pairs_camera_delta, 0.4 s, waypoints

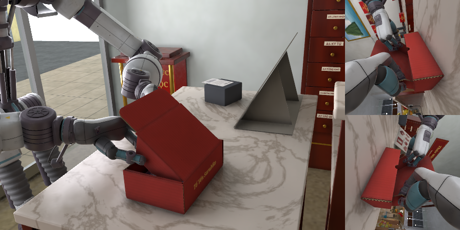R -66 92 791, 78 46 -42, 62 -50 60, 0, tips 21 43 152, 30 60 153, 6 63 150. L 32 24 947, 89 39 -25, 33 -14 93, 0, tips 19 -45 152, 29 -60 153, 5 -67 152. Base. Camera 482, -6 -93 -36

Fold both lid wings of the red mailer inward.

R: position x=+1 y=+2 z=+0 rotation rx=-1.0 ry=+0.1 rz=-0.2 thumb thumb_x=+6 thumb_y=+29 thumb_z=-12 index index_x=-1 index_y=-20 index_z=-10 middle middle_x=+0 middle_y=-1 middle_z=-1 | L: position x=+1 y=+4 z=+1 rotation rx=+0.2 ry=+0.1 rz=-0.6 thumb thumb_x=+9 thumb_y=-29 thumb_z=-12 index index_x=+0 index_y=+20 index_z=-11 middle middle_x=+1 middle_y=+0 middle_z=+0 | base forward=+0 left=+0 turn_left=+0.0
